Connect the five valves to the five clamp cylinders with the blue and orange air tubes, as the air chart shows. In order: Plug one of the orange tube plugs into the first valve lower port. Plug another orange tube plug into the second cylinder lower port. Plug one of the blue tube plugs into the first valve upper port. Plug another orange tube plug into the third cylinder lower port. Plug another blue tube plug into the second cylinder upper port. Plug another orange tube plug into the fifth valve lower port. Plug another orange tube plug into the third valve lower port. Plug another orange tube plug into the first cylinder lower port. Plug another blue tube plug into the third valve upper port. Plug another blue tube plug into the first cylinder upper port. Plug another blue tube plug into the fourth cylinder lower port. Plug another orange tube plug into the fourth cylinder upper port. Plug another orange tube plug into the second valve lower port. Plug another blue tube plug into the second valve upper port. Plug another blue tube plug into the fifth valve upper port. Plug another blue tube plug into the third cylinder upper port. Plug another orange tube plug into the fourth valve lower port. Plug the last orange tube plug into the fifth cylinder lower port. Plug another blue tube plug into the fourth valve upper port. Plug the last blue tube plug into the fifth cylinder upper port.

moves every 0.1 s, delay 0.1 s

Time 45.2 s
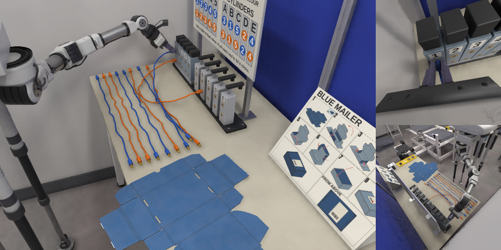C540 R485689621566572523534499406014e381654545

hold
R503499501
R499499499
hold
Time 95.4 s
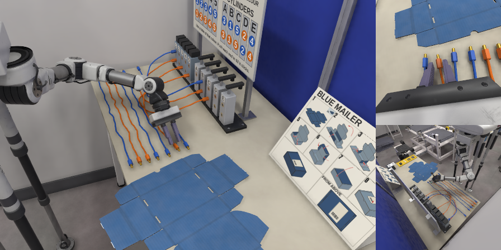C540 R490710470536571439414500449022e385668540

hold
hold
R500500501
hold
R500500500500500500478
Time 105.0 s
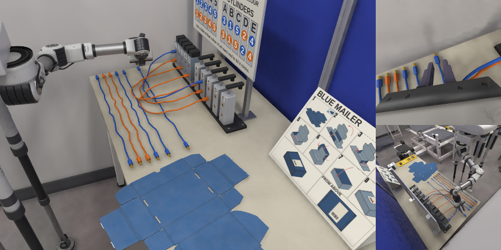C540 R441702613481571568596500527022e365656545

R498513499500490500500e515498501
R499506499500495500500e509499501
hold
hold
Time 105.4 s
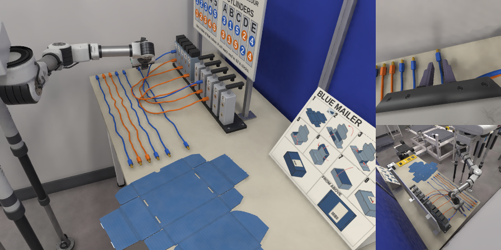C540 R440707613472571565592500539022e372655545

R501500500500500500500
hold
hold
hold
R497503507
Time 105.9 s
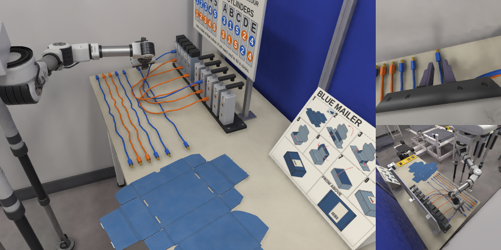C540 R440707613472571565592500539022e372655545

R494507515
R493510517
R494511514
R496511509
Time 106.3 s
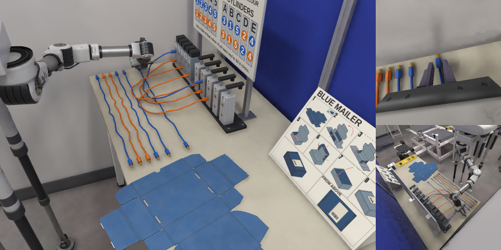C540 R438710619472571565592500539022e372656545

R498509505
R499506502
R500502500501500500500
R500500500
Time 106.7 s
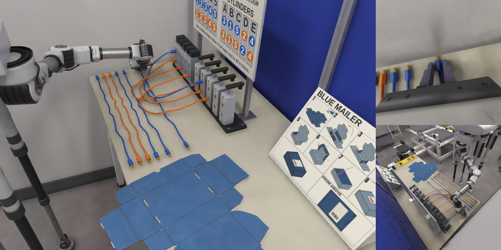C540 R437714621472571565592500539022e373657545

hold
R500500500500500500478
hold
hold
hold
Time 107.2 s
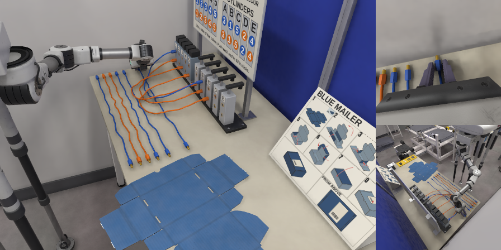C540 R437714621472571565592500539021e373657545

hold
hold
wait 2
R500489500500502500500
R501475501500505500500
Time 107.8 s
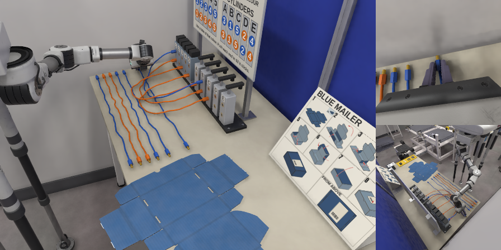C540 R437713620473571565592500539014e373657545

R501461501500507500500
R502453500500509501500
R506451498500512501500
R510456496499515500500
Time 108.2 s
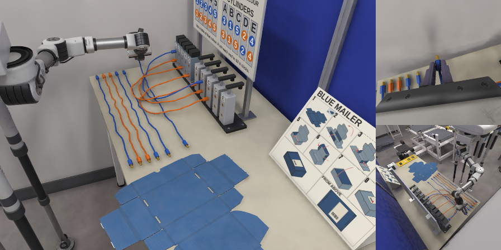C540 R438696621480570569596500527014e367650546

R516469493500517500500
R521483490500518500500
R524492488500519500500
R524496488500519500500
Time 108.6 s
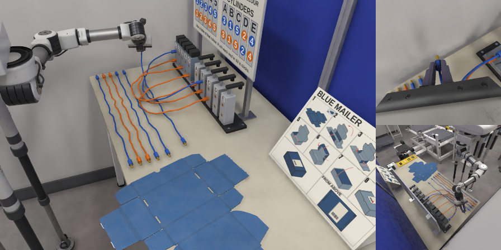C540 R446684617498570571600500502014e362643546

R525498487500519500500
R526498486499519499500
R525498487499519500500
R524498487500519500500
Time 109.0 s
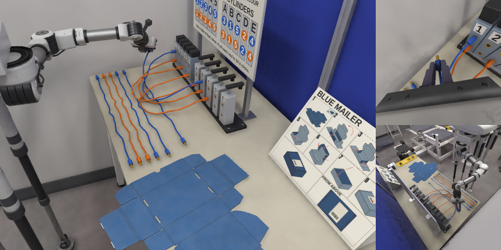C540 R457683611519570569596500474014e359643546

R525497486500519500500
R525497485500519499500
R525497485500519499500
R524498486500519500500
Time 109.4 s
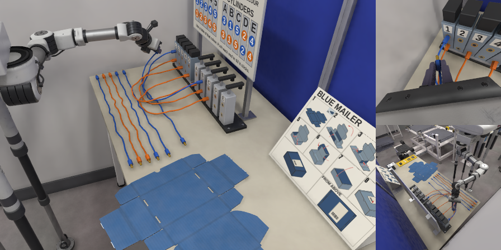C540 R467682605537570561585500448014e358643546

R524498486500519500500
R523499487500519500500e505498501
R522503489499519500500e506499501
R520508493499519500500e507502501
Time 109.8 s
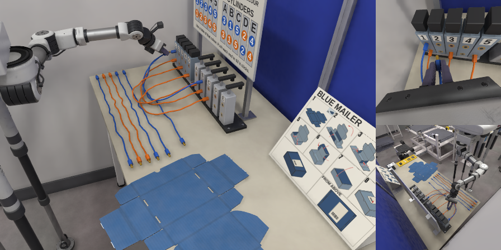C540 R478681599553570548567501426014e360643546

R518513497500519500500
R516515500500518499500
R512514501500514499500
R508510501500510500500
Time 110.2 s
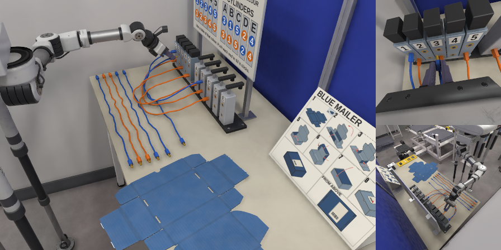C540 R485687598564570532545500411014e363645546

R504505500500506500500
hold
hold
hold
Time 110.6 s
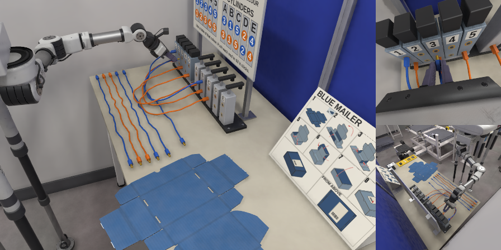C540 R487689598566570527538500408014e365648546

hold
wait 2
R504500503
R509500505
R510500504
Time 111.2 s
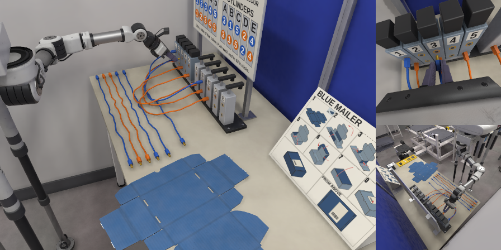C540 R488689599566570527538500408014e366648546

R508500503
R508499503
R509499503
R509500504
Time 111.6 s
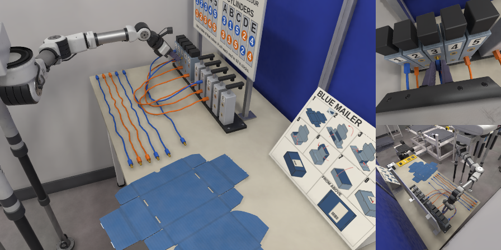C540 R491689600566570527538500408014e370648546

R509500504
R509500504
R508500504
R506500503
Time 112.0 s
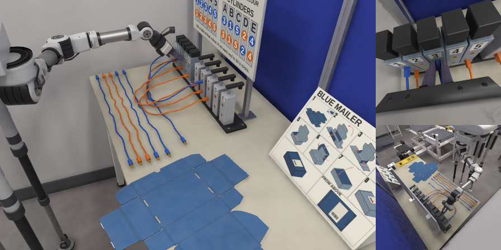C540 R493689601565571527538500408014e373648546

hold
R502500501
R499500500
R498500500
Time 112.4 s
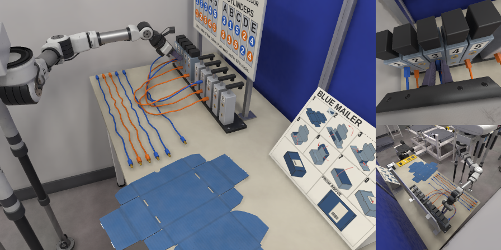C540 R493689601565571527538500408014e373647546

hold
hold
R499500499500500500514
R499500499500500500508
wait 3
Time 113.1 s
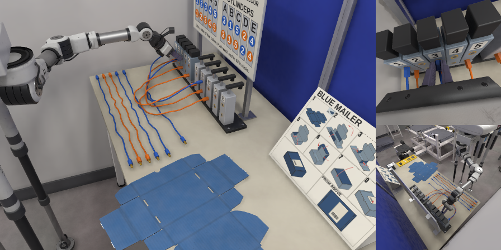C540 R493689601566570527538500408014e372648546

hold
R500500500
hold
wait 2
R494493497500504500500
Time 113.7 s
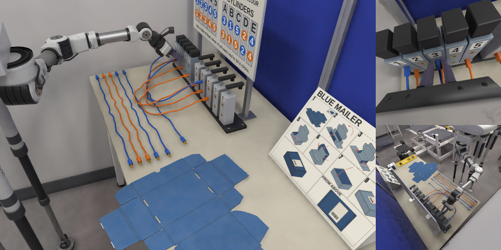C540 R492689601566570527538500408022e372648546

R487485491500508500500
R482480482500512500500
R483481472500516500500
R490490460500518500500
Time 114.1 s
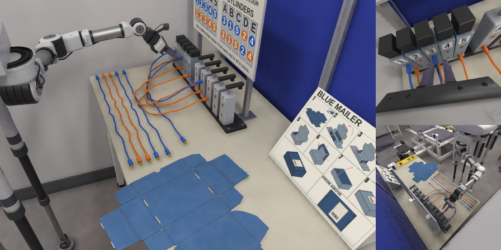C540 R487683595569570518525500403022e366647546

R499500449500518501500
R505506444499517501500
R507509442499516500500
R507510443500516500500
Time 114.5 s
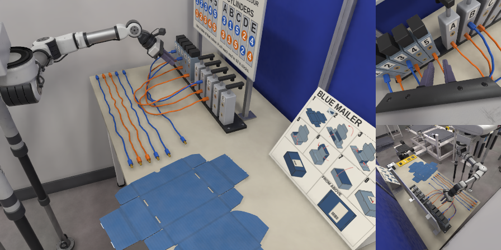C540 R486682574571570500500500400022e359649545

R507509443500516501500
R507509442499516501500
R507509442499517500500
R507509443499516500500
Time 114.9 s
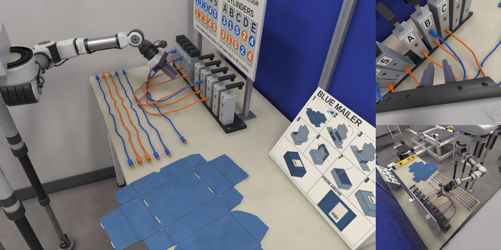C540 R489686549569571484477500403022e359653545

R506509443500516500500
R506509443500516500500
R506509444500516500500
R506508443500516501500
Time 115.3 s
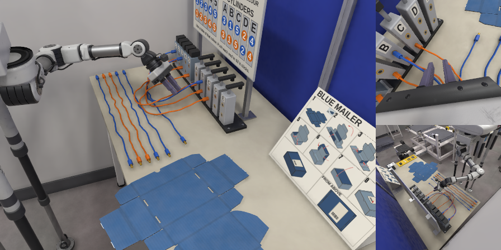C540 R492689524563570468454501411022e363656544

R506508443500516501500
R506509444499516500500
R505510446499516500500
R503513454500517500500
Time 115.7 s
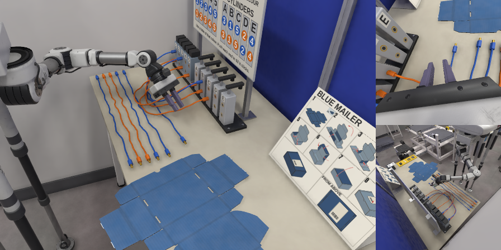C540 R494693499554571454434500425022e373659544

R502516464500518500500
R500521479500518500500
R499523490500518500500
R498520497500515500500
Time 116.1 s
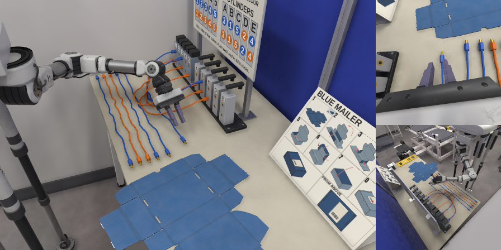C540 R494701486539571441417500445022e382664542

R498514499500510500500
R499507500500505500500
hold
R500500500
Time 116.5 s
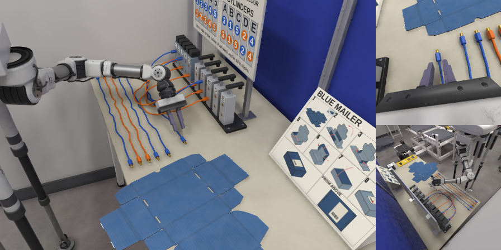C540 R494706486532571437410501456022e386667541

hold
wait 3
R504504493500500501500
R507507486
R508510484
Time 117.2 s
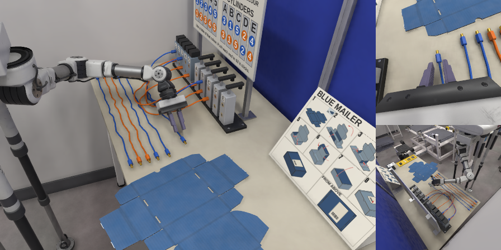C540 R495707484531571437410500456022e387667540

R507511487500499500500
R505511492
R502510495
R501506498
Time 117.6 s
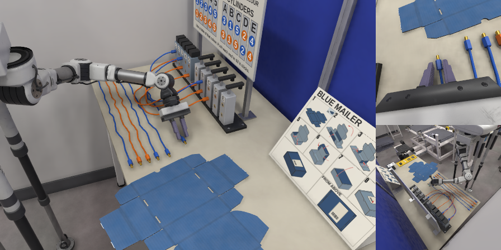C540 R497712479531571437411500455022e391669539

hold
R500500500
hold
R500500500500500500478
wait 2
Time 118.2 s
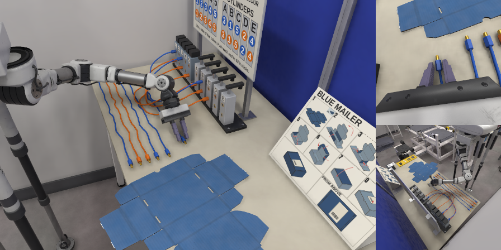C540 R497713478531571437411500455022e391670539

hold
hold
hold
R500489500500498500500
R500476500500496500500
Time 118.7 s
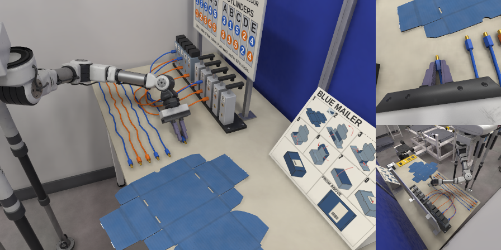C540 R497713478531571437411500455014e391670539

R501463501500494500500
R501455501500491500500
R501452506500489500500
R502454513499487500500
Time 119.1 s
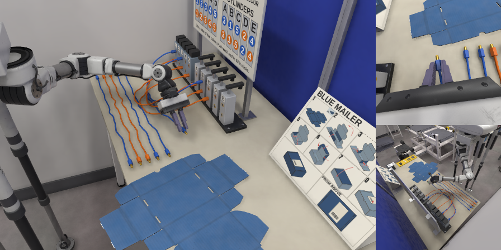C540 R498698479537571440415500447014e390662542

R502467525499485500500
R501482535500483500500
R500492543500482500500
R500496545500482500500
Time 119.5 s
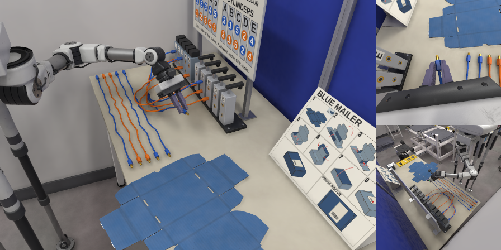C540 R498684489549571450429499429014e383653545

R500498546500481500500e478495502
R500498546501481500500e482496501
R500498546501482500500
R500498546500482500500
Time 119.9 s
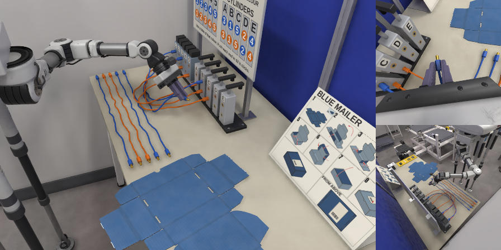C540 R498682509561571465451499413014e374651546

R499498546500482500500
R499497545501482500500
R499497546501482500500
R499497545500482500500
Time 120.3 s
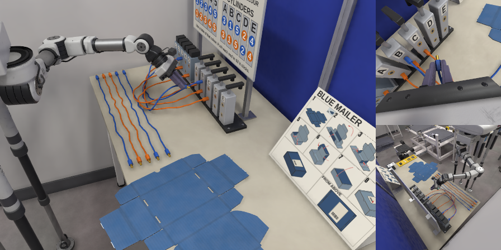C540 R498681529568571483476499403014e369648546

R498498545500481500500
R499499543501481500500
R502503536501482500500
R505508528500482500500
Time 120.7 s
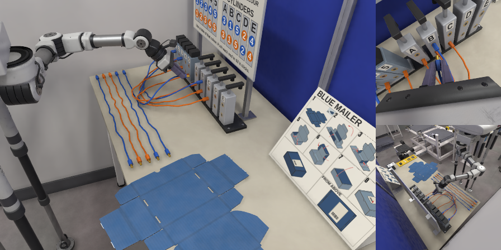C540 R498681548570571502504499400014e367645546

R508513520500482500500
R510515514501483500500
R509514508501486500500
R506511505500490500500
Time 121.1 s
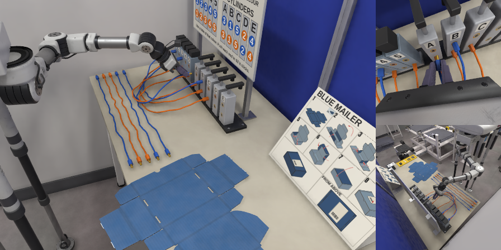C540 R501686557567571520529499404014e372645546

R503506502500495500500
hold
hold
hold
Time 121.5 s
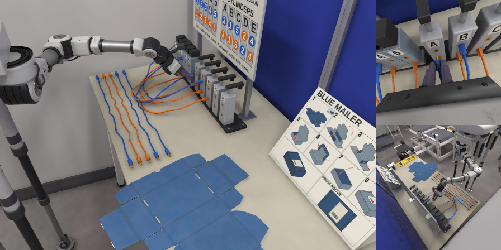C540 R503689559565571527538499408014e374647546

hold
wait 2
R505499502
R509499504500499501500
R509499504
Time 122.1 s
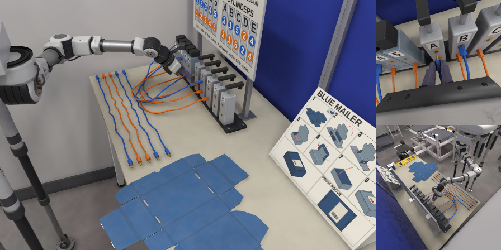C540 R504689559565572526538500408014e375647546

R508500504
R508500503
R508499503
R509499504
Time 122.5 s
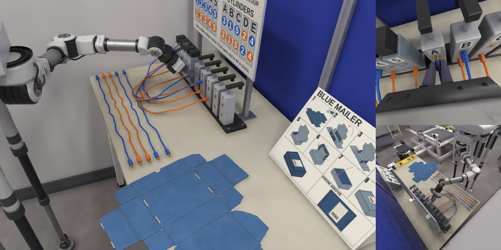C540 R508689561564572527539500408014e379646546

R509499504
R509499504501500498500
R508499503
hold
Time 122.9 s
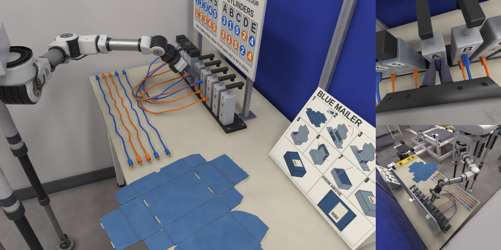C540 R509689561563573527539500408014e382646546

hold
R503499501
R499499500
R499499499
R499499499
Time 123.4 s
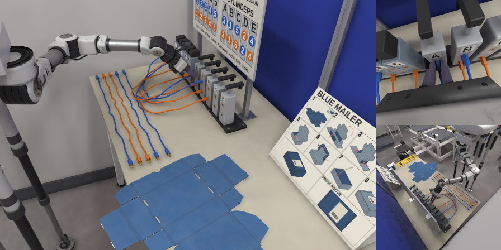C540 R509689561564572527539500408014e381646546

hold
hold
R499499499500500500514
R499499499500500500508
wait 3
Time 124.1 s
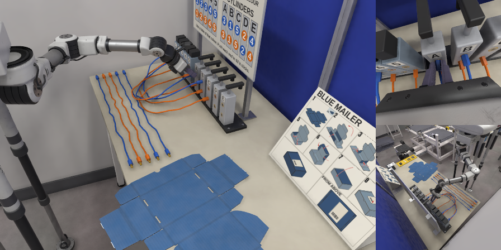C540 R509689561564572527539500408021e381646546

hold
hold
hold
R493493496500505500500
R486486491500509500500
